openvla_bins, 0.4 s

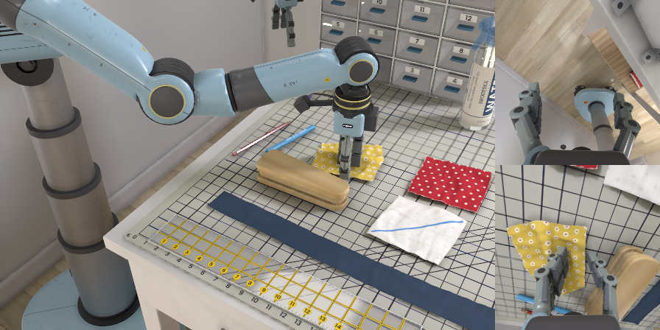R 194 6 1034, 5 78 62, -32 60 -73, 33. L 106 -357 1484, 4 79 61, 20 60 -78, 104. Camera 665, -4 -79 -61

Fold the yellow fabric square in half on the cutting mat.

128 130 129 128 128 128 82 128 128 128 128 128 128 255
